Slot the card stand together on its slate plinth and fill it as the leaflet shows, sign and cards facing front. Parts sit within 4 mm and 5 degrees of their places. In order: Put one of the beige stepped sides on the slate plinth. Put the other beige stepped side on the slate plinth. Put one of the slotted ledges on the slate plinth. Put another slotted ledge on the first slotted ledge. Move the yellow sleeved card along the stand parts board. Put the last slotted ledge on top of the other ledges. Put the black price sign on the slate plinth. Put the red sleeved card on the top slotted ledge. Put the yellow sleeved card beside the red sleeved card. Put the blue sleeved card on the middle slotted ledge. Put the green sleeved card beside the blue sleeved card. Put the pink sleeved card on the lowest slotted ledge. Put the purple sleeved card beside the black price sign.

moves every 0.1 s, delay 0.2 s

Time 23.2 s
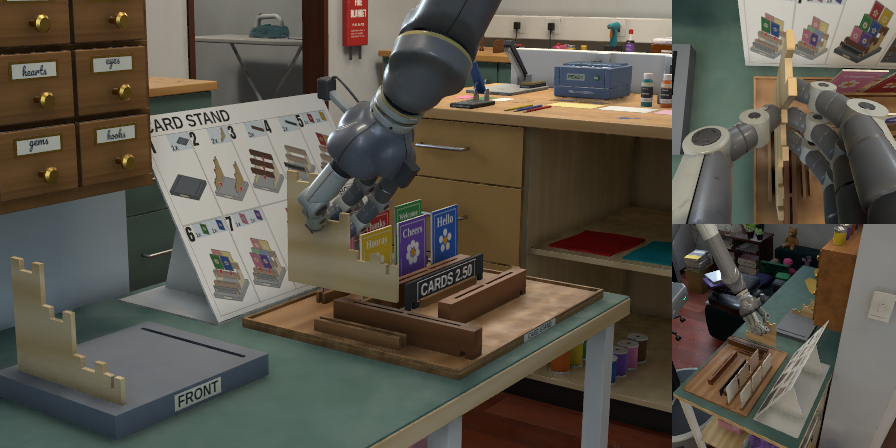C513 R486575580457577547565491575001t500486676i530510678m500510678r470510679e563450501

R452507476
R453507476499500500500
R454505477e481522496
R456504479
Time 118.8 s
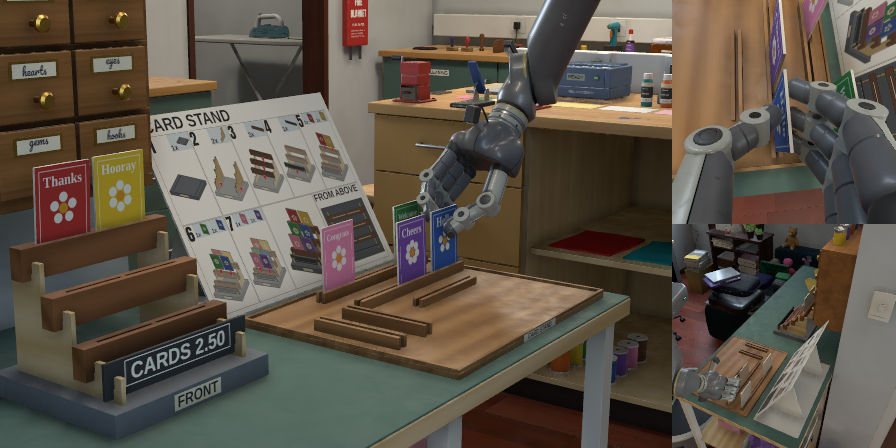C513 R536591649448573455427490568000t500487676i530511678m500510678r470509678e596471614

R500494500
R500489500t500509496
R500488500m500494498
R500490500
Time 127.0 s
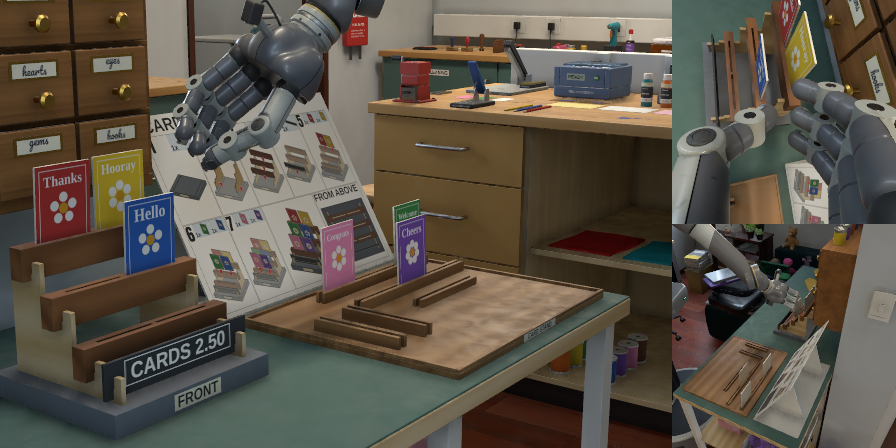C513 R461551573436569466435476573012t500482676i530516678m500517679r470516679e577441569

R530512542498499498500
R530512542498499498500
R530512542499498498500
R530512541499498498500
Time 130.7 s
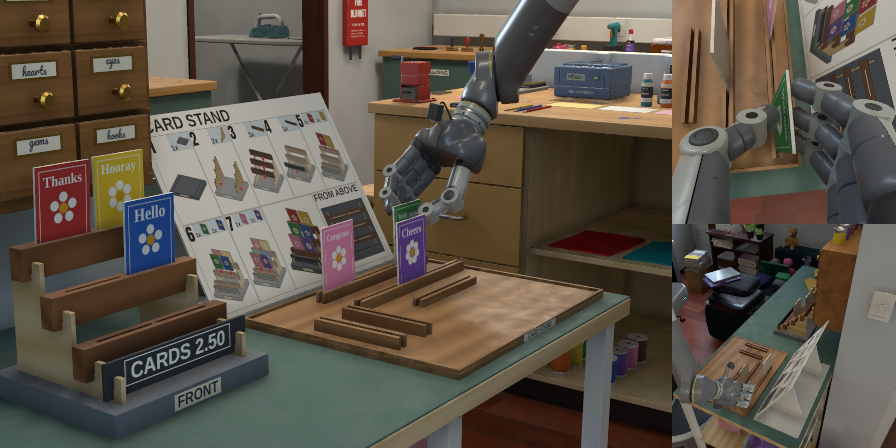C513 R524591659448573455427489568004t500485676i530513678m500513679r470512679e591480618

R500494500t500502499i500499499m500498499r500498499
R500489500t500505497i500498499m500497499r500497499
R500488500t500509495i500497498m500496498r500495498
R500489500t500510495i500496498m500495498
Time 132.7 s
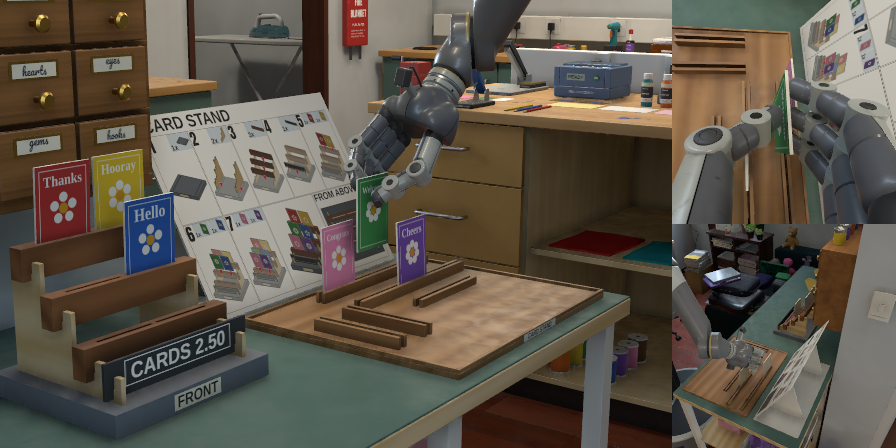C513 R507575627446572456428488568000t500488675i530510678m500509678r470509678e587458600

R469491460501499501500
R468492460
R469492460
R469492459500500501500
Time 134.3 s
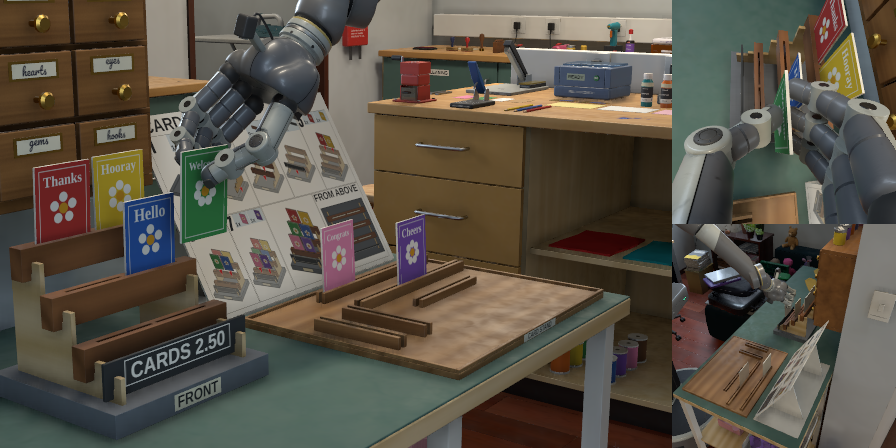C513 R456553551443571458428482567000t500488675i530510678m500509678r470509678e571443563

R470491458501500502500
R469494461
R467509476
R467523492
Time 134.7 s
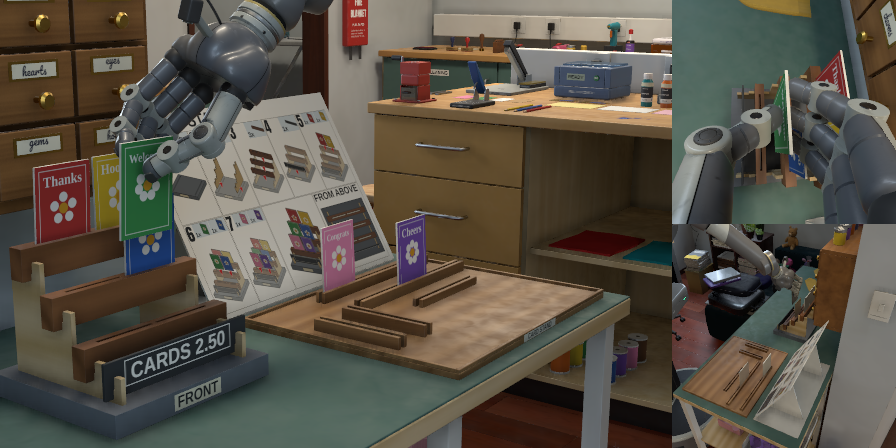C513 R442549533443571459428481567000t500488675i530510678m500509678r470509678e564445555

R477529504
R489525507
R498514506
hold
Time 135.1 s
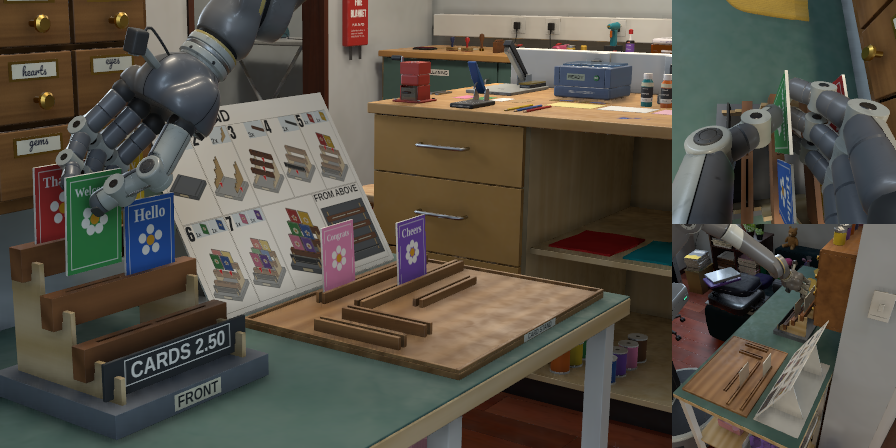C513 R432559531443571459428481567000t500488675i530510678m500509678r470509678e553454557

hold
hold
R500500500
hold
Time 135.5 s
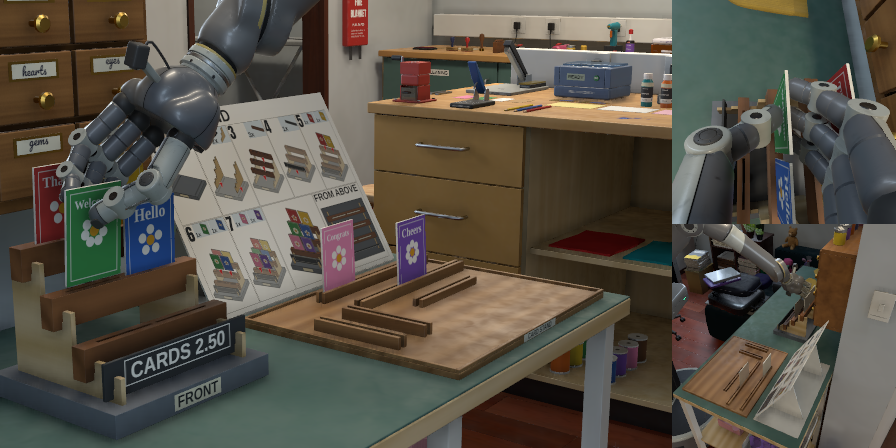C513 R432561532442571459429480567000t500488675i530510678m500509678r470509678e553455558

hold
R500501500
R500503501
R500503501
R500503500
R500503500
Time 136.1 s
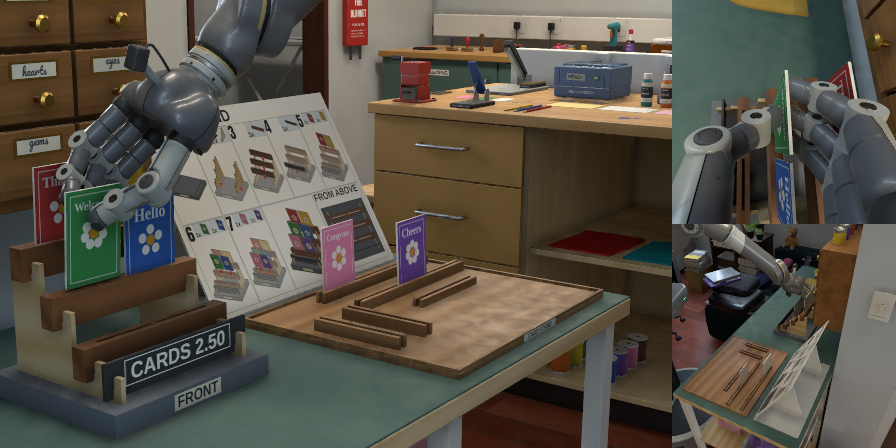C513 R432561532442571459429480567000t500488675i530510678m500509678r470509678e552455559

R500504501
R499505501501501500500
R499506501501503501500
R499506501500504501500
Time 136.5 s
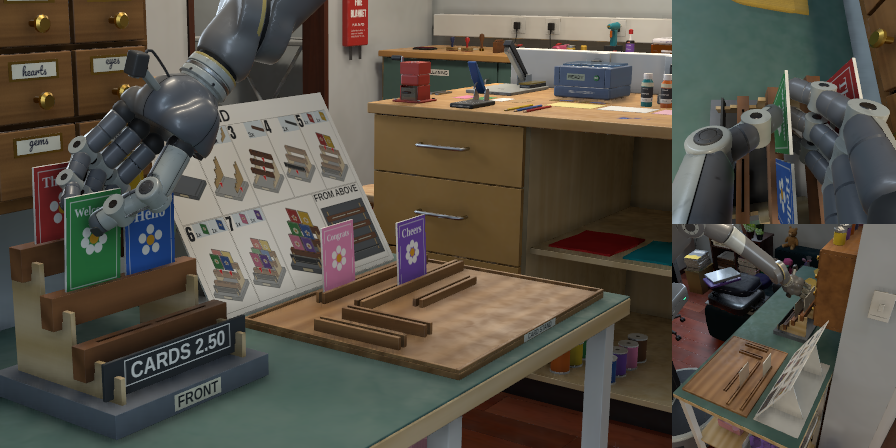C513 R432563533442571460429480567000t500488675i530510678m500509678r470509678e552456559

R499507502500504501500
R499506501500503501500
R499505500501503501500
R500503500
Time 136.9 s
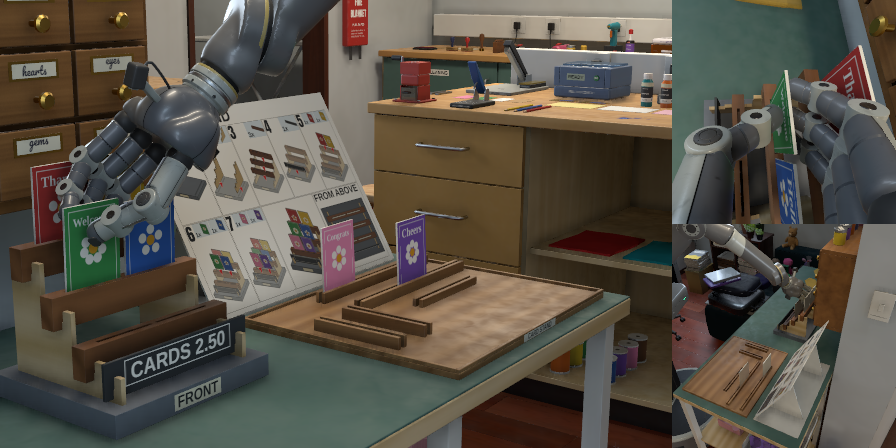C513 R431566533439570463433479571000t500488675i530510678m500509678r470509678e551457561

R500502500500501500500
hold
hold
hold
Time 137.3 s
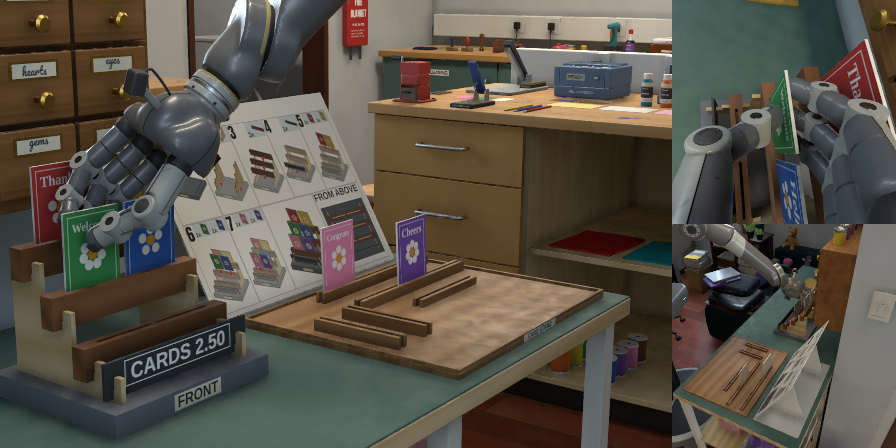C513 R431567533438570465434478572000t500488675i530510678m500510678r470509678e551457561

R500501499501502502500t500504498i500497499m500497499r500497499
R501501499502504504500t500501500i500499500m500499500r500499500
R502500500502503502500t500499500i500502500m500502500r500502500
Rt500497500i500503500m500503500r500503500
R499501499t500496500i500504500m500504500r500504500
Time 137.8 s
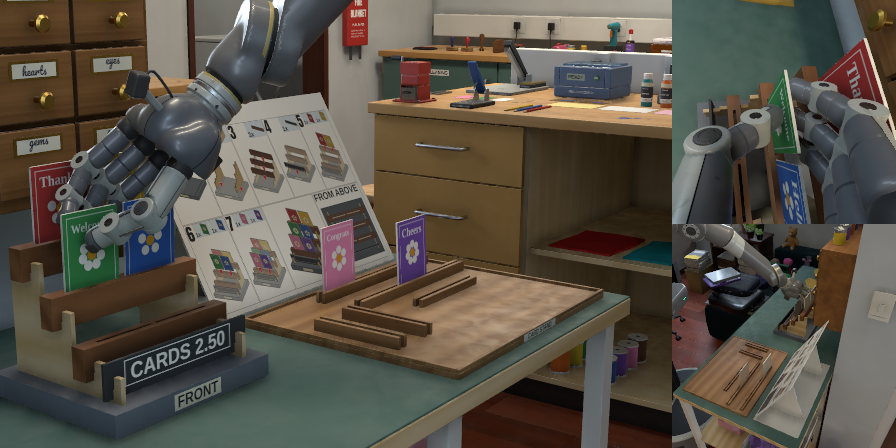C513 R431567533434568468438475574000t500487676i530511678m500510679r470509679e553457564

Rr500503500
Rt500498500m500503500r500504500
hold
hold
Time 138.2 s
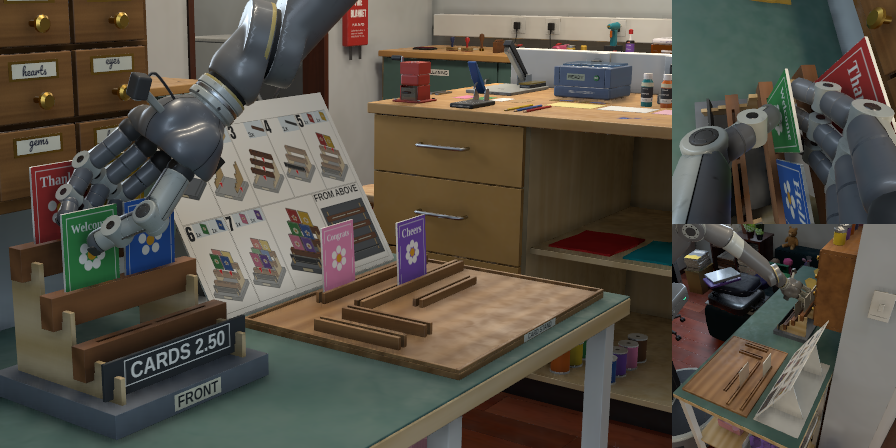C513 R431567533435569469438475574008t500483676i530515678m500514679r470513679e552457564

hold
hold
R500485500
R501469501t500498501i500501500m500501500r500501500
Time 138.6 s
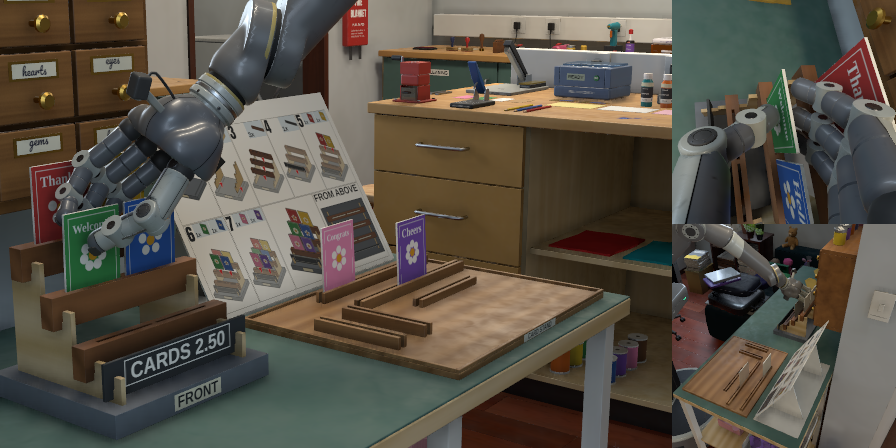C513 R431567533435569469438475574009t500483676i530515678m500515678r470516679e552457564

R505456501t500498501
R511454504t500498500
R521465516500499499500
R531483527500499498500
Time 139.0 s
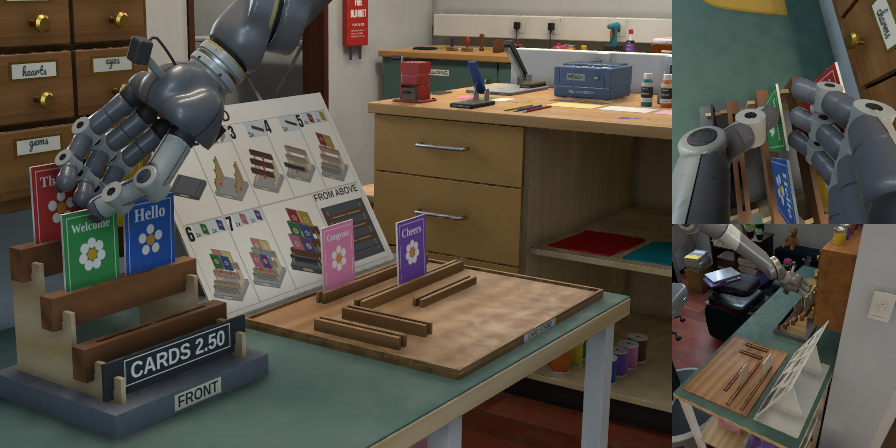C513 R432553533434569469438474574011t500482676i530516678m500516678r470516679e560447555

R534499535500499497500
R532508537500498497500
R528513540500498497500
R525515542500498496500
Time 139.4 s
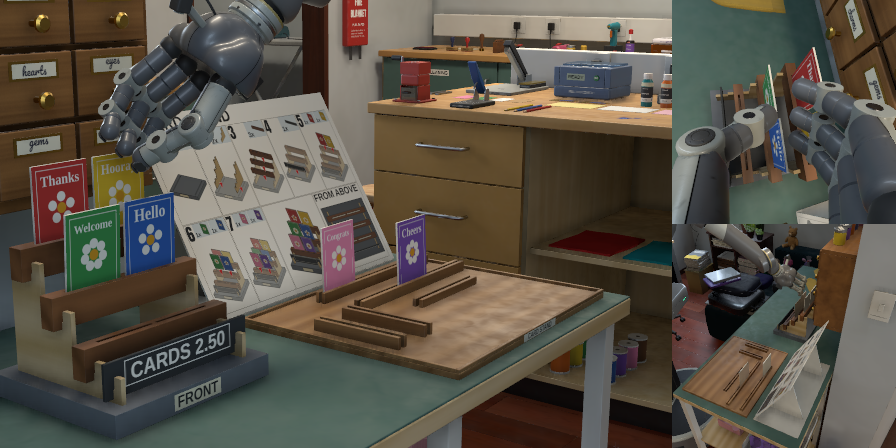C513 R446547546436570468437476573012t500481676i530516678m500516678r470517679e571441558

R523516544499498496500e501503515
R522516543499498497500
R522515543500498497500
R524514542500499497500
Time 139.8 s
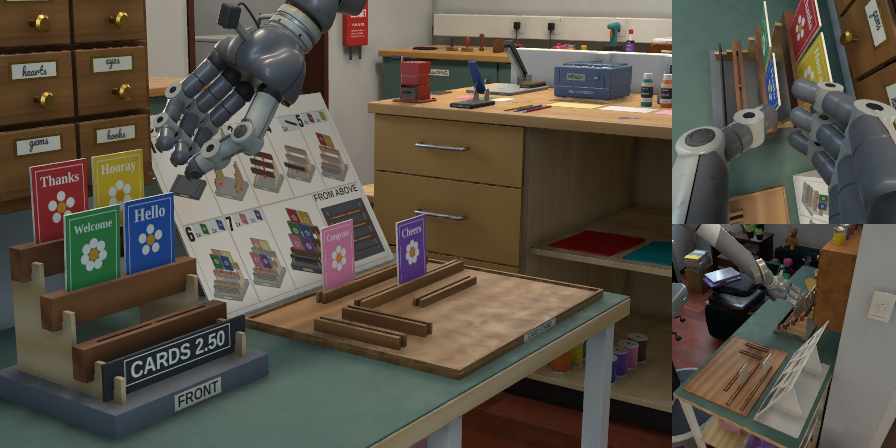C513 R457553564441573466434479572012t500481676i530516678m500516678r470517679e572442565

R525513541500499497500
R526513540500498497500
R527512541500498497500
R528512540500499497500
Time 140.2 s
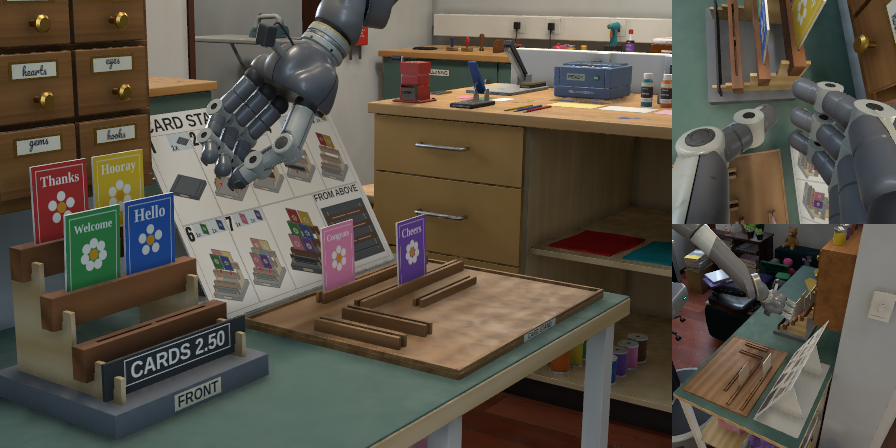C513 R467559583444575465431482570012t500481676i530516678m500516678r470517679e574445573

R529512539500499497500
R529511538500498497500
R529510538500498497500
R529511538500499497500
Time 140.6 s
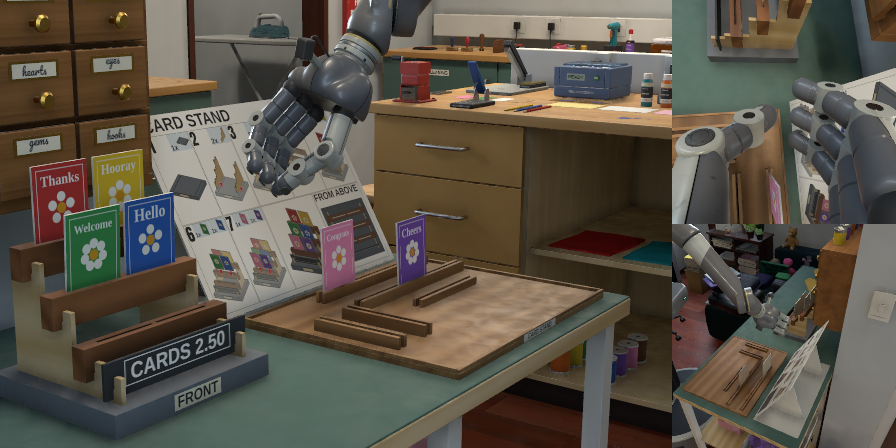C513 R480565600448577464429484569012t500481676i530516678m500516678r470517679e577448581

R528512538500499497500
R527514535
R518516524500499498500
R509518512
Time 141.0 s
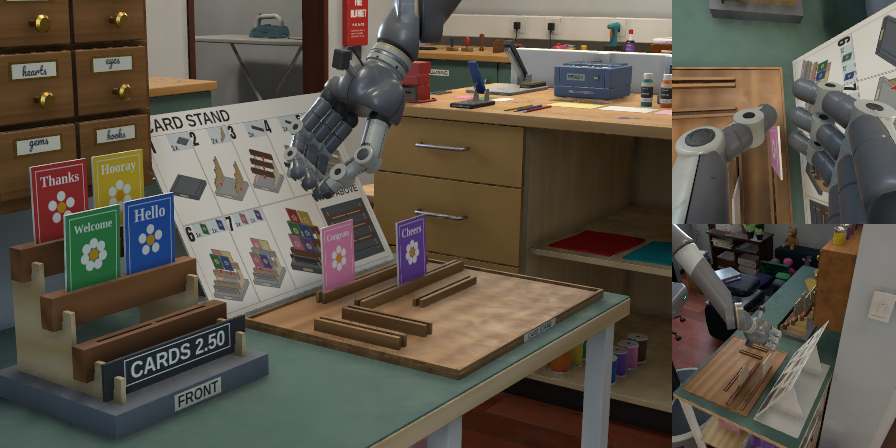C513 R493570617452579463427487567012t500481676i530516678m500516678r470517679e579452589

R502512503
hold
hold
hold
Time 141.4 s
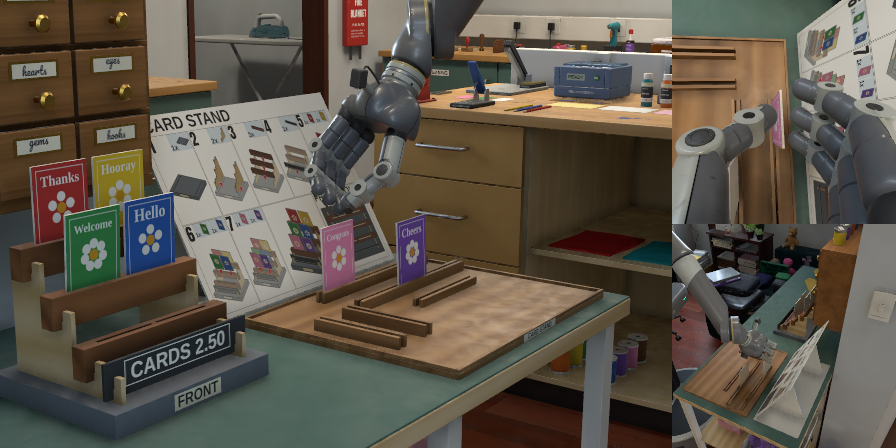C513 R497576622453580462426489567012t500481676i530516678m500516678r470517679e578455593

hold
hold
R499509501
R498519501
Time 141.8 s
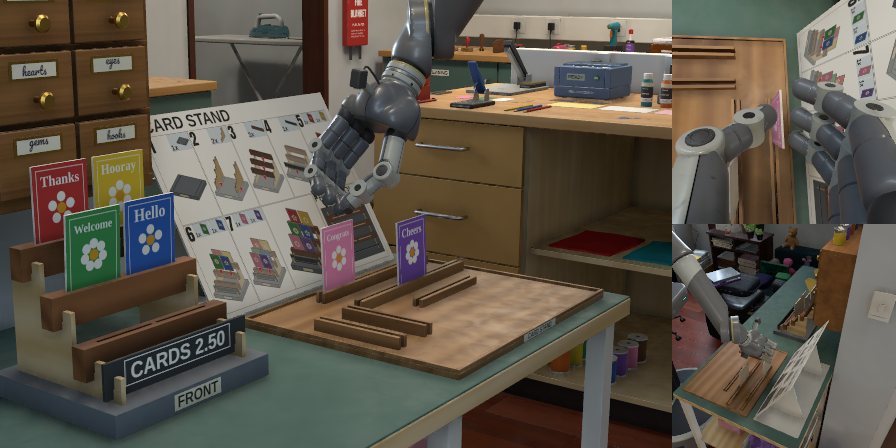C513 R497576622453580462426489567012t500481676i530516678m500516678r470517679e578455592

R498525501
R500526500
R502523499
R501518500
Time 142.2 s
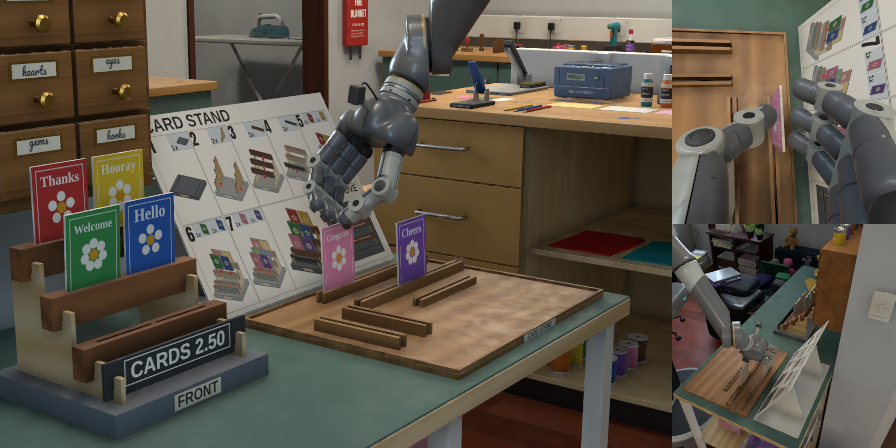C513 R496584622454580462426489567012t500481676i530516678m500516678r470517679e576461597

R501509500
hold
hold
Rt500504500i500495500m500495500r500495500
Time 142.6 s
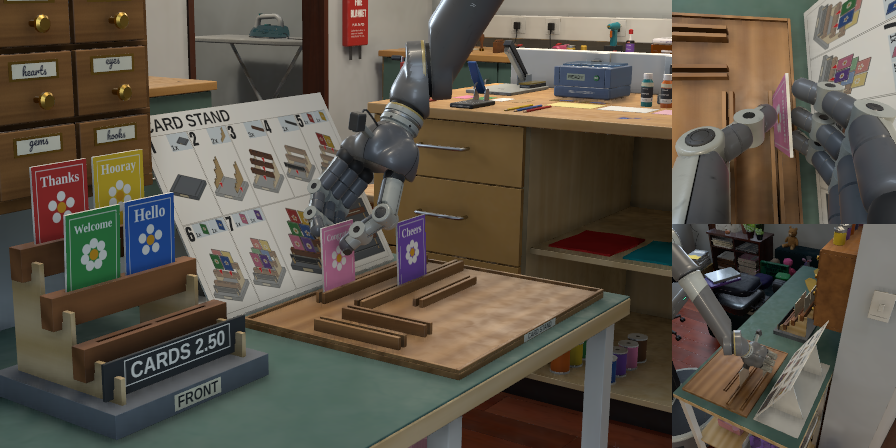C513 R497591622454580462426489567012t500481676i530516678m500516678r470517679e575463599

Rt500505500i500494500m500494500r500494500
Rt500505500m500494499r500494499
Rt500505500i500494499m500494499r500494499
R500499500t500505500m500495500r500495500
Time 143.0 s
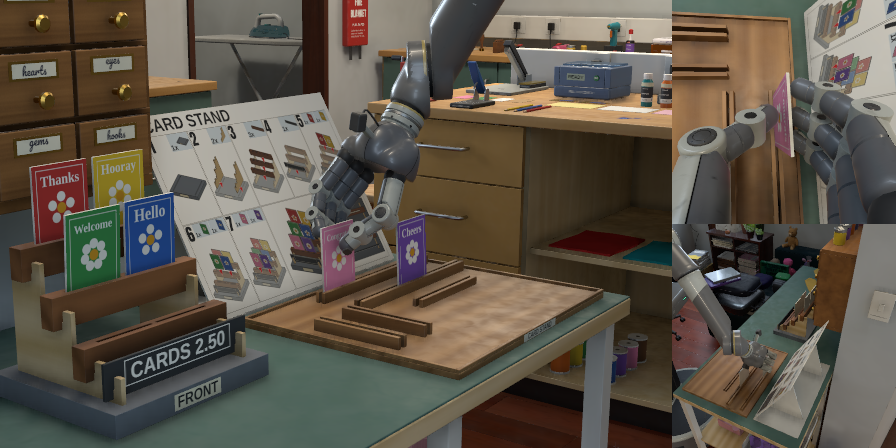C513 R497590622453580462426489567005t500484676i530512679m500512679r470512679e575463599

R499495500t500501500i500499500m500499500r500499500
R499490500t500505498i500498499m500499499r500499499
R500488500t500508496i500496498m500497498r500497498
R500489500t500510496i500495498m500496498r500496498
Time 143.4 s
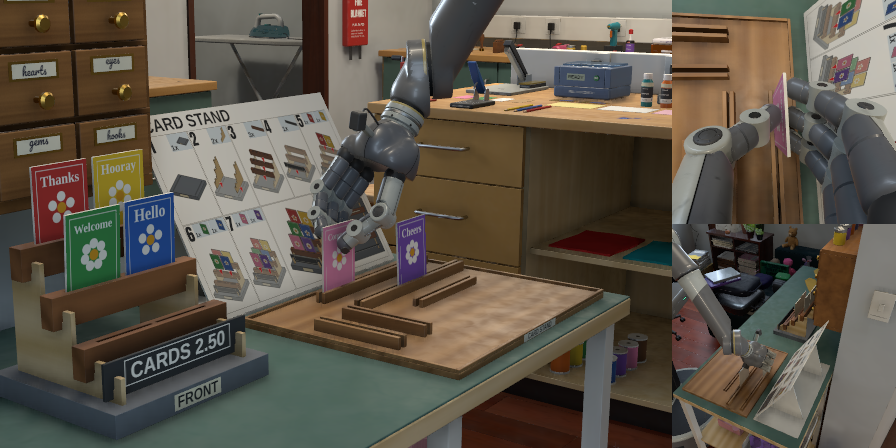C513 R496589622453580462426489567000t500486677i530510679m500509679r470509679e575462598

R500493500t500510496i500494498m500494498r500495498
hold
hold
Ri500495498m500495498
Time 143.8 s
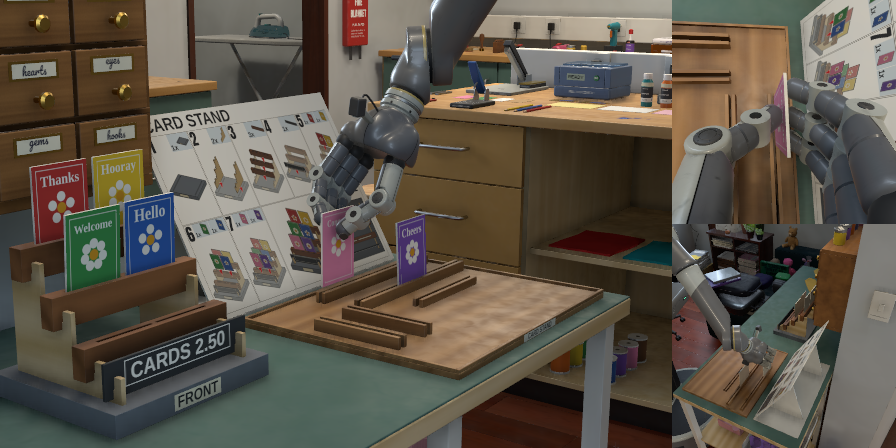C513 R496585622453580463426488567000t500487676i530509678m500509678r470509678e576460596

R500499498
R498497487
R496493474501500501500
R494491461
R491490453
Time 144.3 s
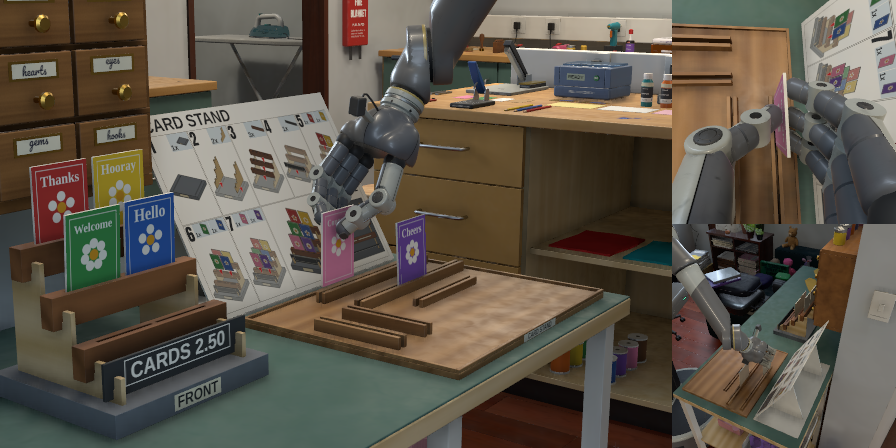C513 R496584618453580462427488567000t500487676i530509678m500509678r470509678e577457594

R489491450
R487490450501500501500
R485489451
R483489451
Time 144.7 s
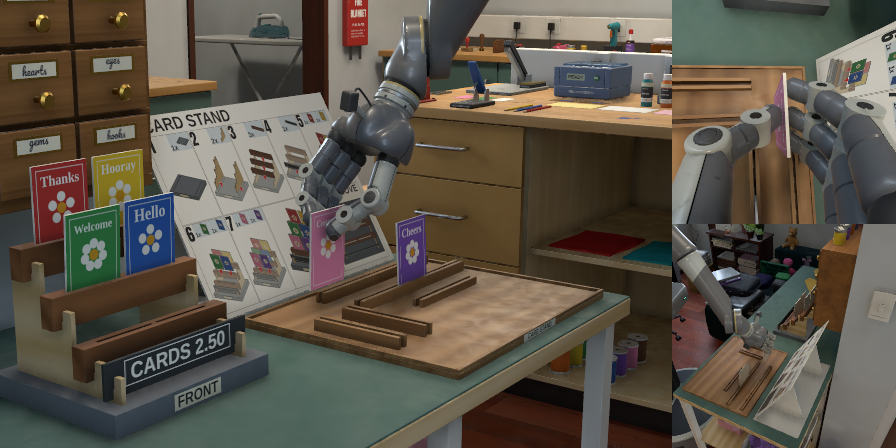C513 R492580598452580464427487567000t500487676i530509678m500509678r470509678e577449583

R481489452
R480488452500500501500
R478488454
R477489455500500501500
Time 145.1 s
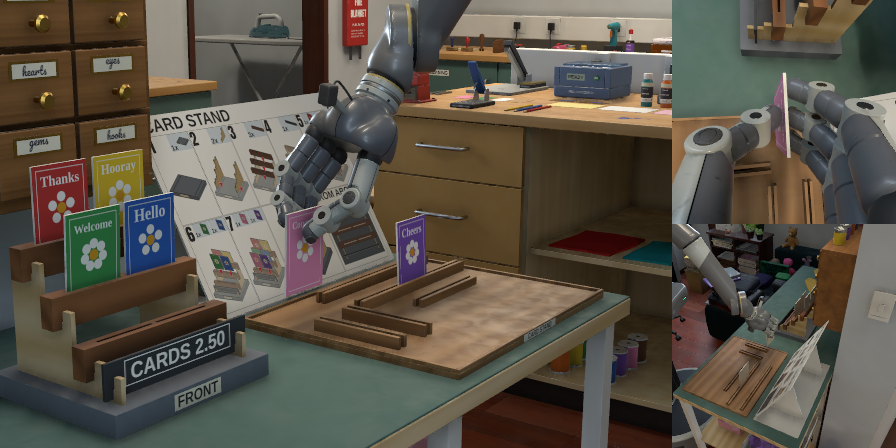C513 R484575576452580464427486567000t500487676i530509678m500509678r470509678e575444573

R474490456501500501500
R473492457
R471493457
R469495459500501501500
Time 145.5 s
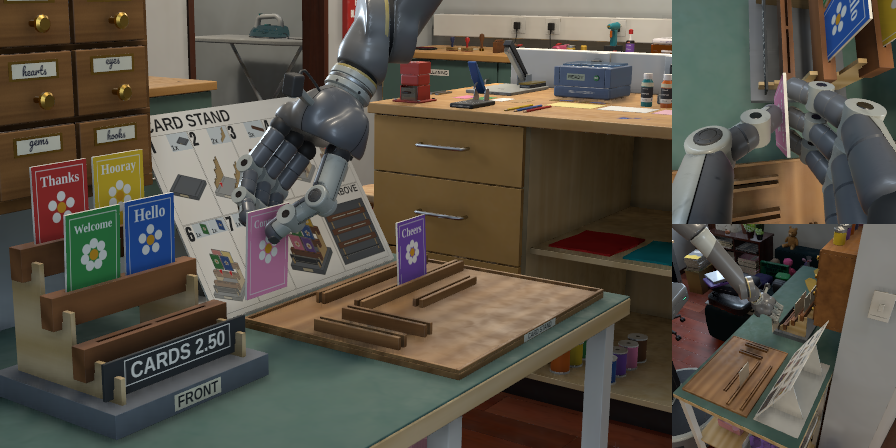C513 R473571556451580465427484567000t500487676i530509678m500509678r470509678e571443564

R466496461501501502500
R464496462
R461497465
R461500469
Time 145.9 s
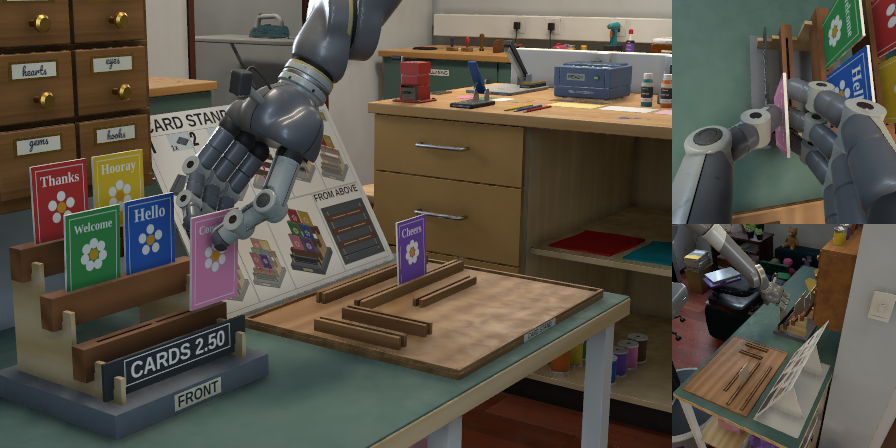C513 R458569538450579466428483567000t500487676i530509678m500509678r470509678e563445556

R468506477
R477510486
R488507495
R497502500
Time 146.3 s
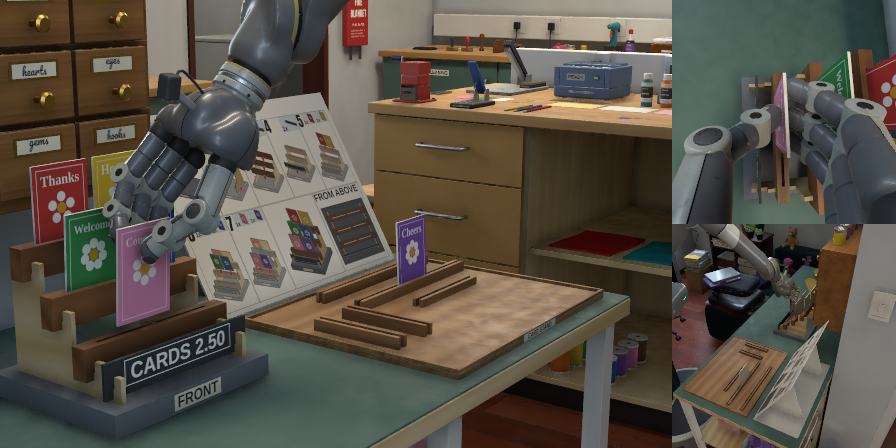C513 R443570526450580466428483567000t500487676i530509678m500509678r470509678e553452549

hold
R501500501500500501500
hold
R500500500
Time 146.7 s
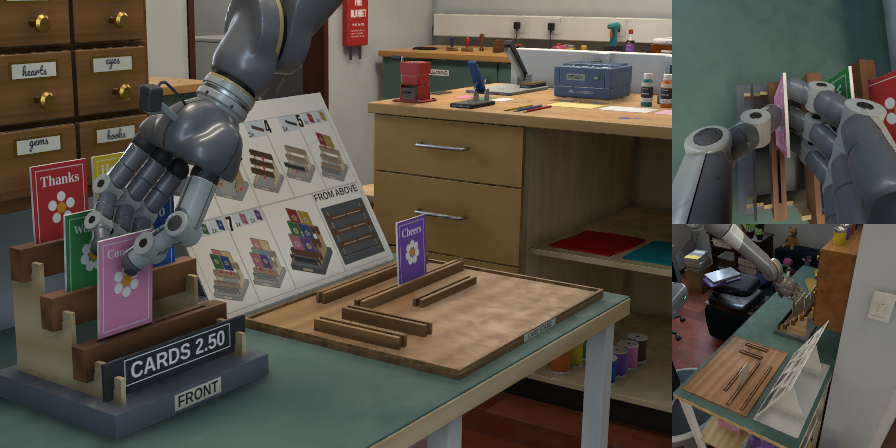C513 R441571525449579466428482567000t500487676i530509678m500509678r470509678e552453549

hold
hold
R500501500
hold
R500502500
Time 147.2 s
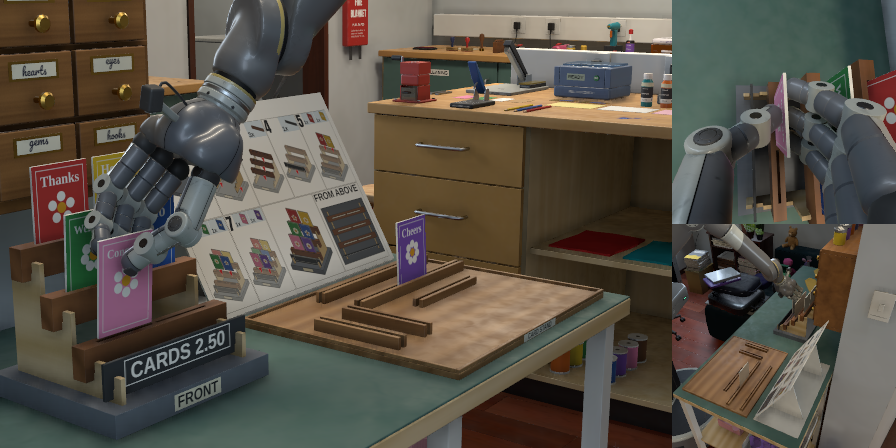C513 R441571525449579466428482567000t500487676i530509678m500509678r470509678e552453549

R500503500
R500503501
R500503501501501500500
R499504501
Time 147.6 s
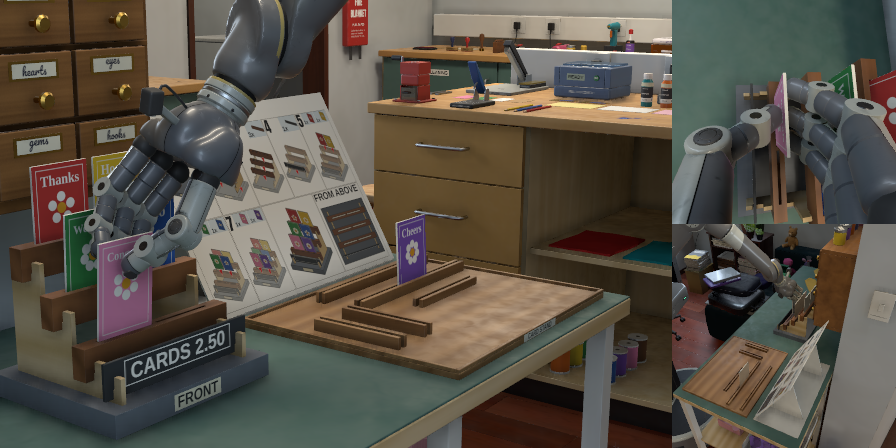C513 R441572525449579466428482567000t500487676i530509678m500509678r470509678e551453550

R499506500500502501500
R499507501500503501500
R499507502501504501500
R499506500501503501500
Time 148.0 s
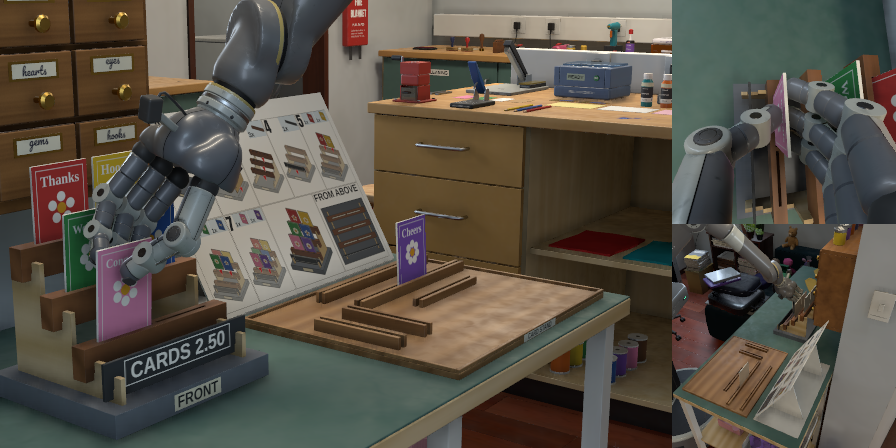C513 R441575525447579468430481569000t500487676i530509678m500509678r470509678e550454551

R499505500501502501500
R499503502501502501500
R500502501
R500501500
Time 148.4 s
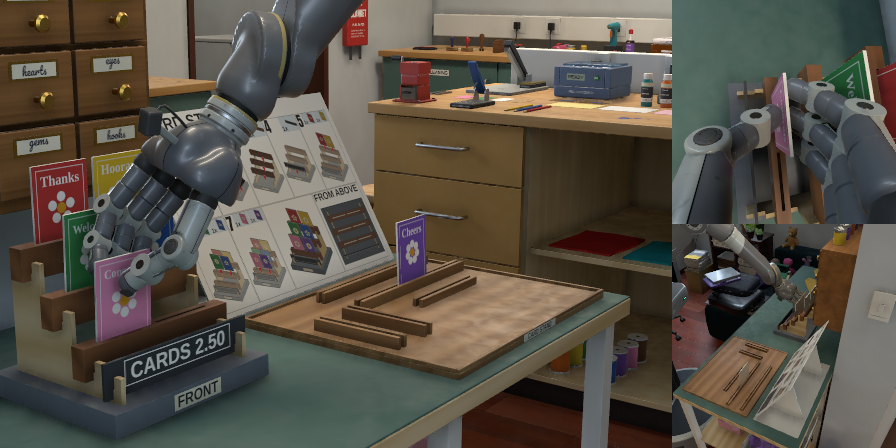C513 R440577526445579471433479571000t500487676i530509678m500509678r470509678e550455551

hold
hold
hold
R500501499501502502500t500505498i500498499m500497499r500497499
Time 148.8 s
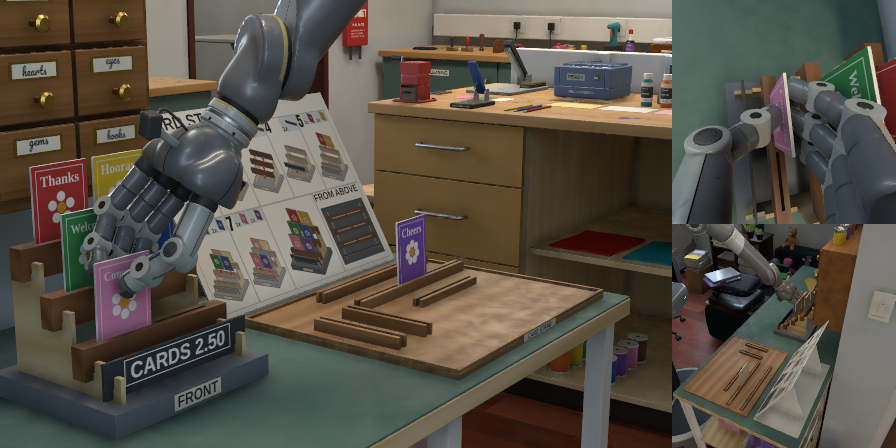C513 R440577526445578472433479572000t500487676i530509678m500509678r470509678e550455552

R501501499503504504500t500501500i500499500m500499500r500499500
Rt500498500i500501500m500501500r500502500
Rt500497500i500503500m500503500r500503500
Rt500496500i500504500m500504500r500504500
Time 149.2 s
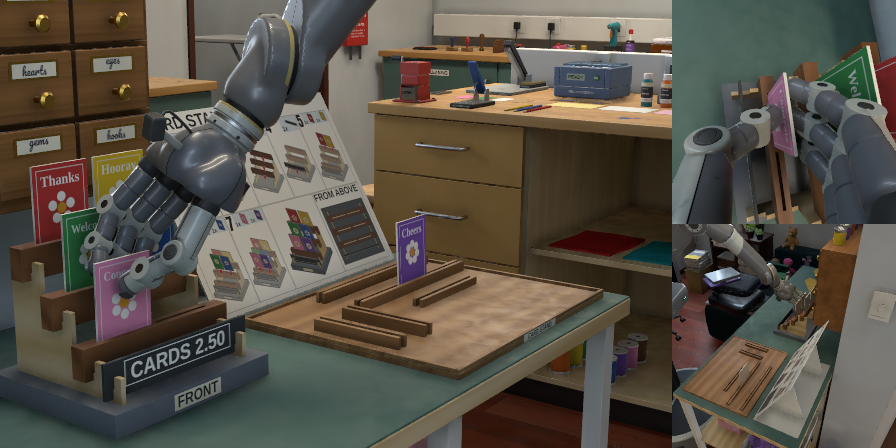C513 R440577526441577476437475573001t500486676i530510679m500510679r470511679e551455554

R500500500t500496500
Rt500498500i500504500m500504500r500503500
hold
hold
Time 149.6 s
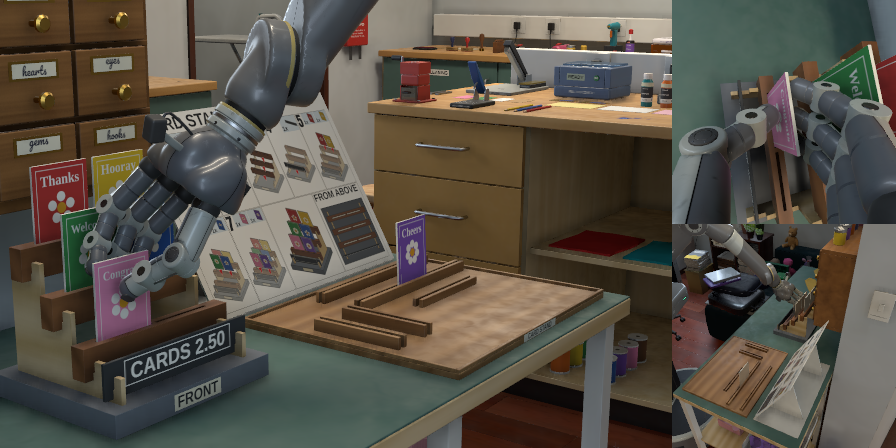C513 R440578526441577476437475573008t500482676i530514679m500514679r470514679e551455555

hold
hold
R500485500
R501469501t500499500i500501500m500501500r500501500
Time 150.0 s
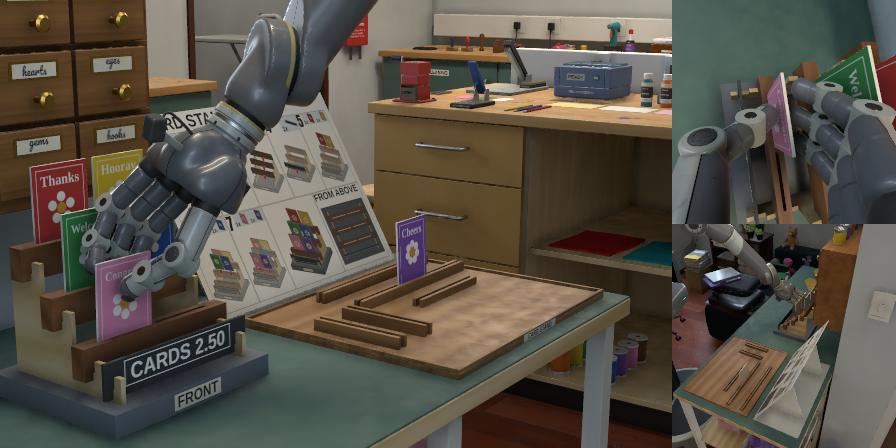C513 R440578526441577476437475573010t500482676i530516678m500516678r470515678e551455555

R505456502
R510453506
R520466518499499499500e529478490
R530484529e526484507
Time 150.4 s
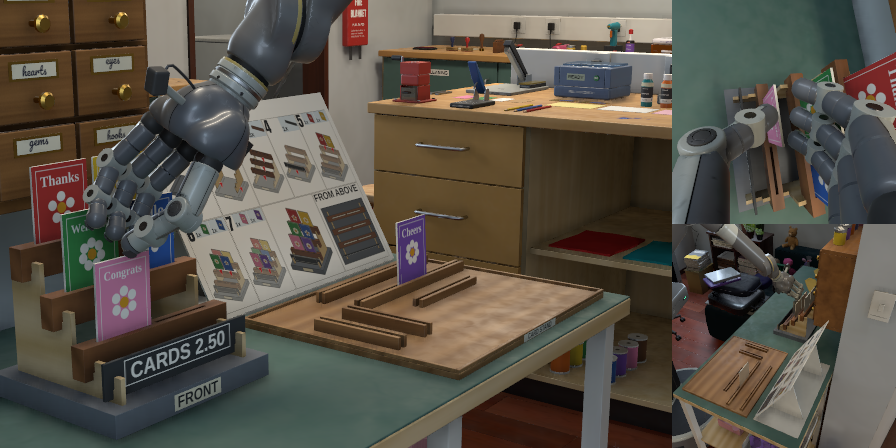C513 R442561527441577476437475573012t500482676i530516678m500517679r470516678e560445545

R533499536499499498500e522489518
R533506539499498498500e517493522
R531510541499498498500
R530511542
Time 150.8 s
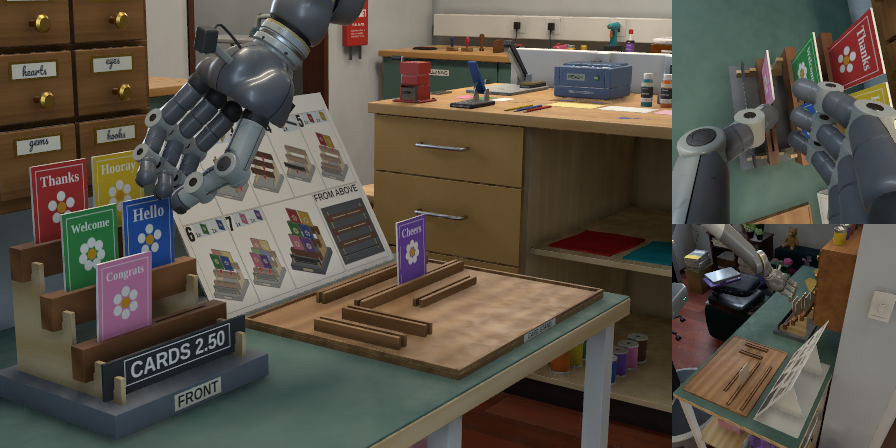C513 R456558541443578474435477572012t500481676i530516679m500517679r470516678e570440550

R529511543499499498500
R529510544499498498500
R529510545499498498500
R530510544498498498500
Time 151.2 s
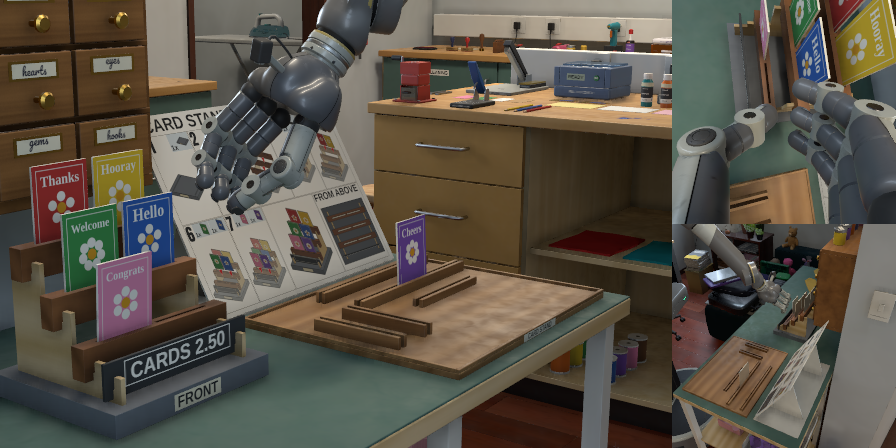C513 R468561558444578472434478572012t500481676i530516679m500517679r470516678e574439557

R530509543
R531508543499499499500
R532508542499499498500
R532508542499498498500
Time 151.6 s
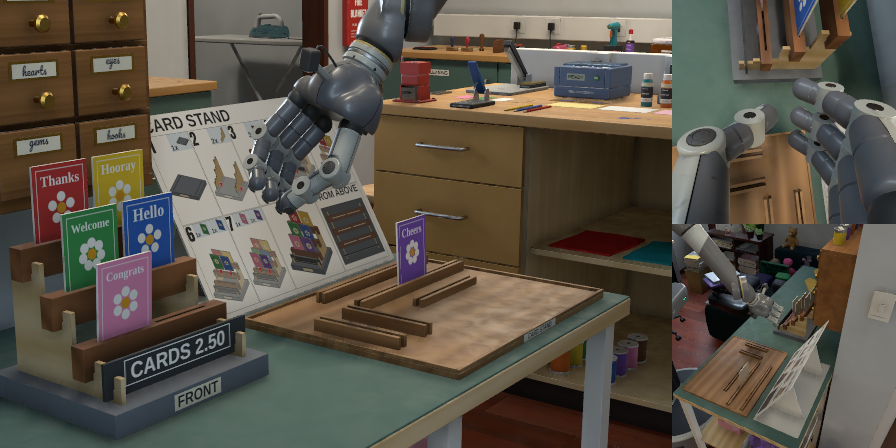C513 R483566579447579469431481570012t500481676i530516679m500517679r470516678e579440568

R532507541
R532507541499499499500
R532507540499499498500
R532508540499498498500
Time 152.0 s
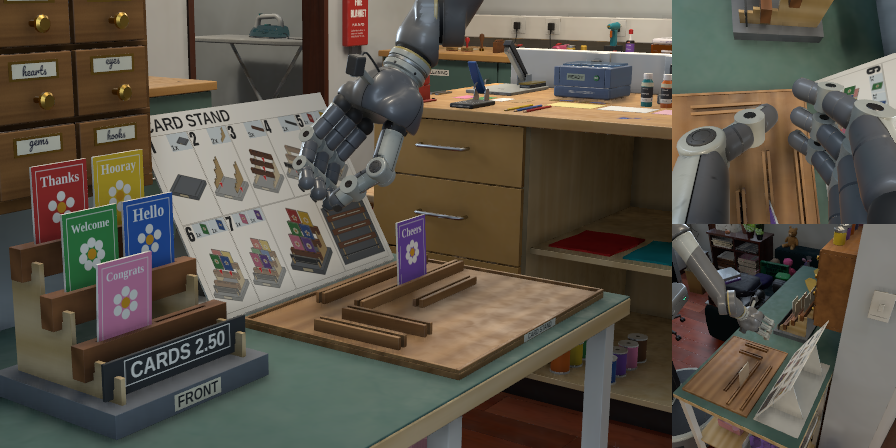C513 R497569598449579467430483569012t500481676i530516679m500517679r470516678e583442576

R531507540499498498500
R532508541499499498500
R531508540499499499500
R530508538499499499500
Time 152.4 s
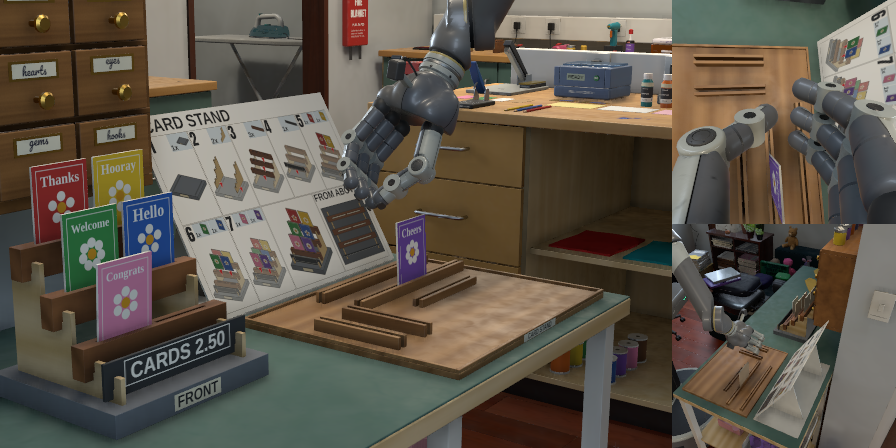C513 R511572616451580465428486568012t500481676i530516679m500517679r470516678e586446585

R525506531499499499500
R518505522
R509503511500500499500
R502501503
